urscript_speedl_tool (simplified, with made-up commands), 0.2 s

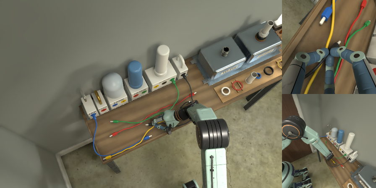R 73 1393 372, -69 72 -8, -46 -35 82, 5, tips 0 -9 147, 10 5 145, -8 7 147. Base. Camera 1414, 0 93 36, 100 1 0

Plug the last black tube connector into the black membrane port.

speedl(in_tool([0.073, 0.043, -0.090, 0.00, 0.00, 0.00]), a=5)
rq_move(255)
set_thumb([0.000, 0.004, -0.007])
set_index([-0.005, -0.006, -0.007])
set_middle([0.006, -0.008, -0.007])
set_base([0.000, 0.000, 0.00])
